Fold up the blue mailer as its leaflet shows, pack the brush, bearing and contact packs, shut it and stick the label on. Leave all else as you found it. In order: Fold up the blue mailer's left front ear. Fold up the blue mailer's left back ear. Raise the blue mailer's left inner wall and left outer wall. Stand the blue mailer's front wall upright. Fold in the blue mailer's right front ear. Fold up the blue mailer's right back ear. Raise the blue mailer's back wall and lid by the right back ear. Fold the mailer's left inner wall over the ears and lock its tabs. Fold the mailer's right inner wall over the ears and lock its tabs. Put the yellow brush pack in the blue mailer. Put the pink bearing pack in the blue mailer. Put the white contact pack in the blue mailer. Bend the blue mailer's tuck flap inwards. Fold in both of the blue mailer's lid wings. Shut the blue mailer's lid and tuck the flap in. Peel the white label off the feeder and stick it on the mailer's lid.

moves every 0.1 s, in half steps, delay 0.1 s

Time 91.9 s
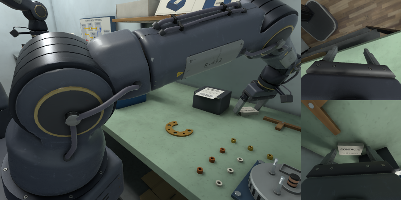C522 R596577409488591539405500470096e548499336 L386544440500600500470500595085e352445381

hold
R498498499500500500496
hold
R498498499500500500496
hold
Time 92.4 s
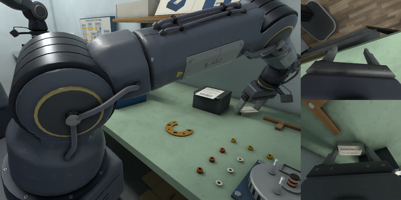C522 R596577409488591539405500470084e548499336 L386544440500600500470500595085e352445381

R498498499500500500496
hold
R499498497500500500496
hold
R498498499500500500496
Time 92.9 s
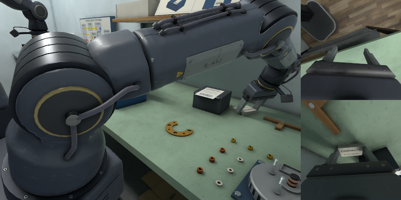C522 R597577409488591539405500470076e548499336 L386544440500600500470500595085e352445381

hold
hold
R498498499500500500506
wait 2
R496468495
R488440489
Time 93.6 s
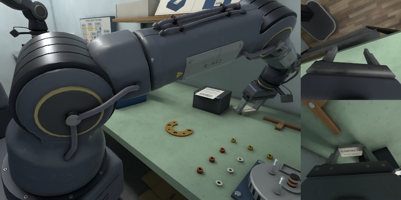C522 R596576409488591539405500470075e548499336 L386544440500600500470500595085e352445381

R463444472
R438470453
R422484440
R416488435
R409486431
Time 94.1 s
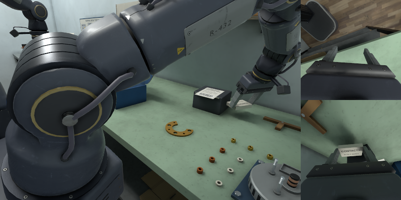C522 R583566399488591539404501471075e545479324 L386544440500600500470500595085e352445381

R407476430
R409456435499496502500
R411436442499492502500
R413436472495474497500
R416452510488450492500
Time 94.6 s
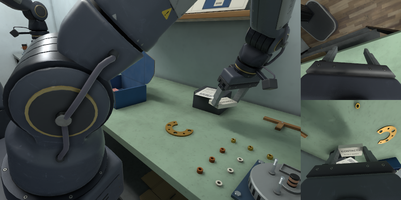C522 R560556382488592538406501467075e532458308 L386544440500600500470500595085e352445381

R425468543483432489500
R436478555483428489500
R440482556486432488500
R446484551488438489500
R463488533491458492500
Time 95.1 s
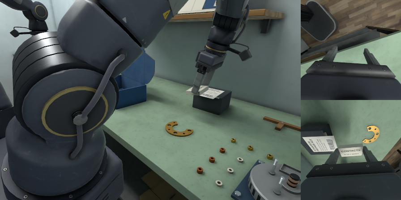C522 R541548394481597515442501418075e529456317 L386544441500600500470500595085e352445381

R485494512498484496500
R497498501
hold
R500498500500500500500
hold
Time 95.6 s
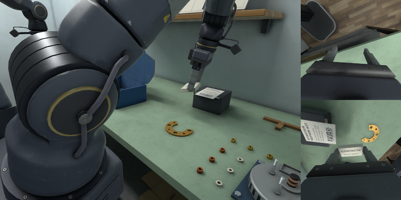C522 R538548397482598510453501411075e529458323 L386544440500600500470500595085e352445381

B500501499
B500507495
B500517487
B501529479
B502539472
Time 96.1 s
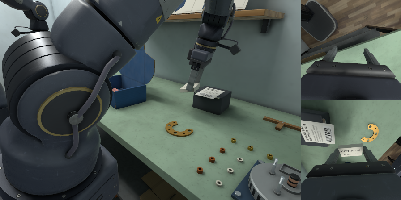C522 R536548396482598511451500413075e526458322 L385543443500600500473499596085e351445384

R494498501 B502547466
B503554460
B503560455
B504564452
B504565452
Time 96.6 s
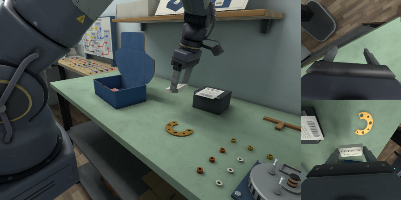C522 R523548394484598513439500421075e504458322 L380544463500600500487500599085e338445407

B504566451
B504566451
B503561455
B503556459
B502550463
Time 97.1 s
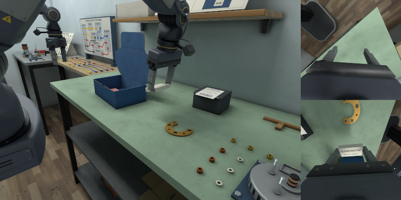C522 R506547394487598515426500433075e475458326 L378544487500600500505500600085e327445440

B502541469
B501531477
B501522484
B500510493
hold
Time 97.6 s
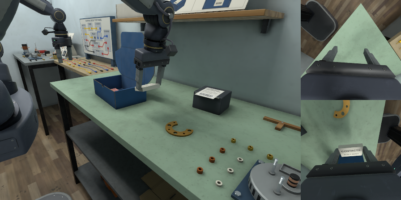C522 R498547396488598517420500440075e459458331 L379544500500600500514500599085e324445460

hold
hold
hold
R474498524
R449500550500498500500
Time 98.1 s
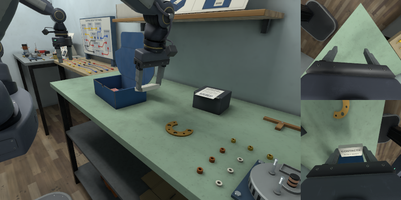C522 R498548396488598517420500440075e458458331 L379544499500600500514500599085e324445460

R436500573
R434498586
R436498587
R436500590
R436498590
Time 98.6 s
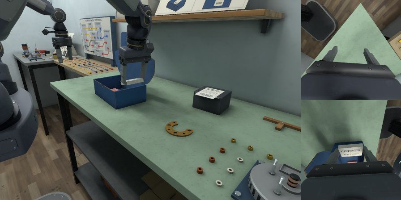C522 R481548417488598516421500439075e457457342 L379544500500600500514500599085e324445460

R435498589
R435498589
R438500588
R438506588
R442516579
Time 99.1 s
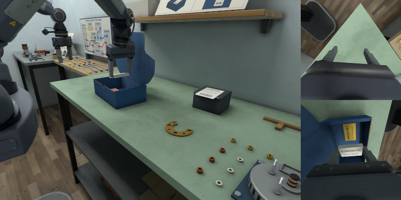C522 R464548442488598516421500439075e456459360 L379544500500600500514500599085e324445460

R461542551
R481568524
R495580507
R498578499
R501564496
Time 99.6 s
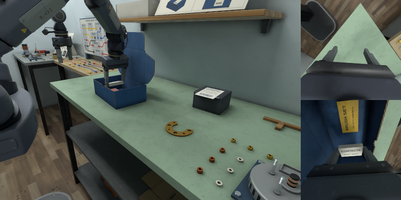C522 R457564452488598516421500439075e456467374 L379544500500600500514500599085e324445460

R501548496
R499536497
R499532497
R498518499
hold
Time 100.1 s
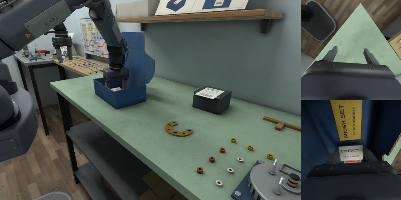C522 R457575452488598517420500439075e458473378 L379544500500600500514500599085e324445460

R499506497
hold
R499506497500500500513
hold
hold
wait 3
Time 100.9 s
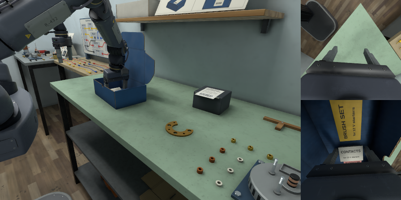C522 R457576452487598517420500439088e458473378 L379544500500600500514500599085e324445460

R498490499
R498464499
R499432497
R499410497
R502406494
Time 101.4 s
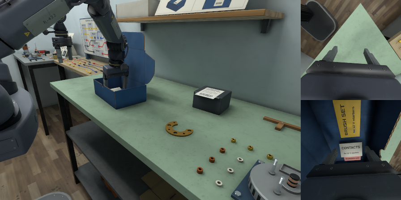C522 R457569452488598517420500439088e457470376 L379544500500600500514500599085e324445460

R511406481
R521416461
R539438435
R553458415
R559470402
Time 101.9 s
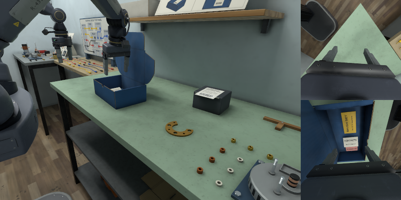C522 R461546445488598517420501439088e454459363 L379544500500600500514500599085e324445460

R557472406
R548474419
R539478435
R522488464
R506496487
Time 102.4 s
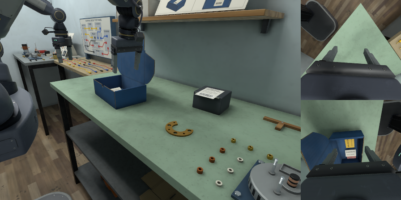C522 R476539422488598517420501439088e454454345 L379544499500600500514500599085e324445460

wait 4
R499500497
hold
hold
hold
R504508498497526508460 L526484486487480508460
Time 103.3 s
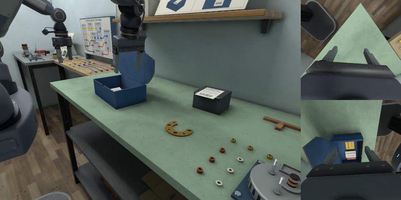C522 R477539421488598517420500439088e453453344 L379544500500600500514500599085e324445460

R508518498493554514460 L556472475473458515500
R511522498493564517460 L571466471468448519500
R508522498493564517500 L572464469467444521500
R508520496493564517500 L571462466465444520500
R508520496493564517468 L573464467464444521500
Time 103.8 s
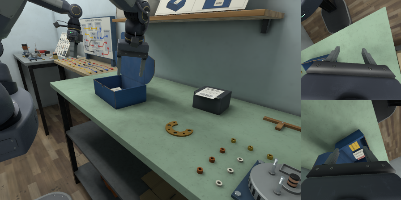C522 R479544421483597518402486485070e455455347 L395536493490596473472524593064e334452472

R509520497493564517500 L572464469464444521500
R509520497493564517500 L573464467465444520500
R508520498493564517500e508510506 L573464467465444520500
R507520497493562517500 L570464468465444520500
R509524497493564517500 L574462470465442520500
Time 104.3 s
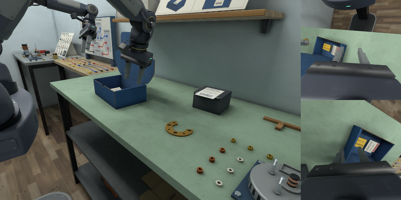C522 R482550420480595523415471544045e456456349 L415526485497579439425539554045e349462482

R507528497493562517500 L571462474465444520500
R505536496495546514500 L572464483464442521500
R504540498498524506500 L573464496465444520500
R501538498499510502500 L574464509465444520500
R498532499 L572464518465444520500
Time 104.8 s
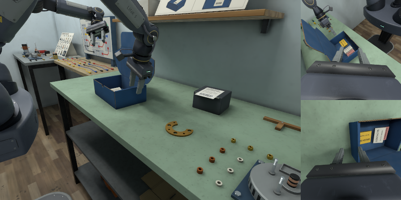C522 R484559420480594527443466575045e458459351 L435517481522557420405530495045e357468485

R499516497 L571464524465444520500e508522513
L572466522467444521500
L573476511470450519500
L567490490477462513500
L554504471487478505500
